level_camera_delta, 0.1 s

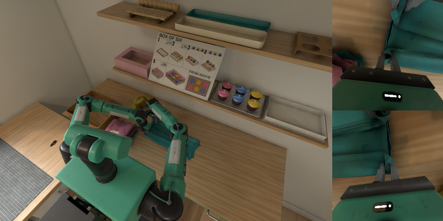R -89 1076 834, 5 100 -2, -87 5 48, 16. L -155 1075 731, 9 99 6, 87 -5 -48, 16. Base. Camera 1091, 0 75 66, 100 0 0

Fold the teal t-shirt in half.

R503502499499500501494 L503501498500500500494 B500500500
